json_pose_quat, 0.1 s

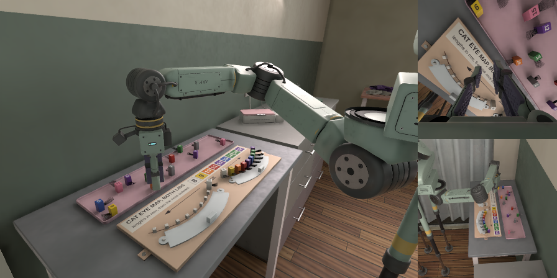R 657 195 67, -1 0 -100, 81 -59 0, 24. Base. Camera 243 509 391, 56 -74 -38, -79 -61 1
{"arm": {"position": [0.657, 0.195, 0.067], "rotation": [0.001, -0.892, -0.452, 0.003], "gripper": 0.024}, "base": [0.000, 0.000, 0.000]}

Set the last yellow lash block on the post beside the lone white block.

{"arm": {"position": [0.682, 0.240, 0.067], "rotation": [-0.001, -0.968, -0.252, -0.001]}}
